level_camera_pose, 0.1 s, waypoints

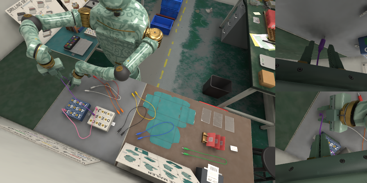R -430 667 424, -1 100 0, 87 1 49, 1. L -441 838 453, -60 75 -29, 31 -11 -94, 34. Base. Camera 875, 5 89 45, 100 -6 0
R392667356499600500587501549001 L390709363440575471531489406034 B500500500

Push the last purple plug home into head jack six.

R392667356499600500587501549000 L389710363440575471531489406034
